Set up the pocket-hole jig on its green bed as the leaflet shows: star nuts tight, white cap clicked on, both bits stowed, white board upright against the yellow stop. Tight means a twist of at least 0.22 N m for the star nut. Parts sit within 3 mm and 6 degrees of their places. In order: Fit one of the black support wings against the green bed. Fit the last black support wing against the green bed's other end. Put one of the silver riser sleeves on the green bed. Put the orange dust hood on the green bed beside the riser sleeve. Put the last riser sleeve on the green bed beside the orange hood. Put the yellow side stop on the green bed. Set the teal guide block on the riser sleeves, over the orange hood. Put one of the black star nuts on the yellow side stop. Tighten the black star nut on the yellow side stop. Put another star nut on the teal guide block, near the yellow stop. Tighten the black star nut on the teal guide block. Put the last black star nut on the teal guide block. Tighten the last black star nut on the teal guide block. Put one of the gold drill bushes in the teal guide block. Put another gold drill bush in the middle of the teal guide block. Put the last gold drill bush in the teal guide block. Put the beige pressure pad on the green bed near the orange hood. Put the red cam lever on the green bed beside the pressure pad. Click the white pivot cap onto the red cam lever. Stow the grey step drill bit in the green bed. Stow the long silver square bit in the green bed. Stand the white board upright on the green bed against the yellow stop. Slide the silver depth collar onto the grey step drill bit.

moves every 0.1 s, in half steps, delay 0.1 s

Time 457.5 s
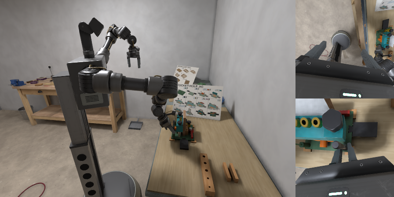C522 R540657466554584502503500400024e523557420 L471554563500600500573500432110e429479611

hold
hold
R500498500
R500494500
R500486500
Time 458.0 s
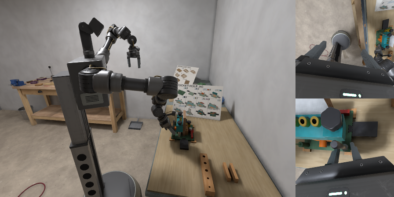C522 R540657466553585502503500400034e523557420 L471554563500600500573500432110e429479611

R500468500
R500442500
R500418500
R500402500e506420501
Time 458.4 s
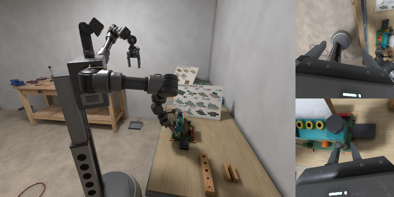C522 R541649466553585502503500400034e523550419 L471554563500600500573500432110e429479611

R493400501e502416505
R484404501e499412513 Le500500500
R461424504e494414537
R431454506e491430568
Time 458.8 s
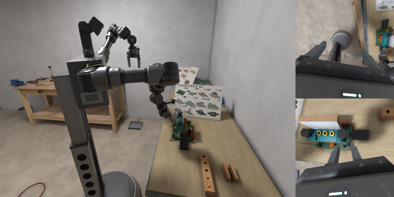C522 R539631466553584502503501400034e523534422 L471554563500600500573500432110e430479611

R408474509e483436611
R392492510e472448643
R394498511e459458657
R401502510e443466663
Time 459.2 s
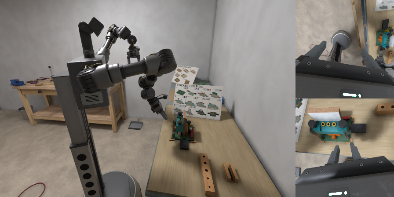C522 R519626468553584502503501400034e518524446 L471554563500600500573500432110e430478611

R422502506e442476638
R441502504e450488605
R460502501e466502566
R476502500e482502536
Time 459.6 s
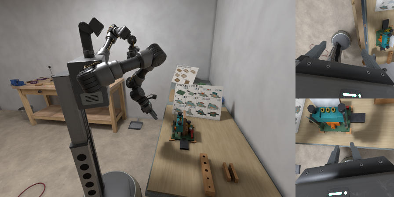C522 R507626469554584502503500400034e509521467 L471554563500600500573500432110e429479611

Re491502516
hold
hold
hold
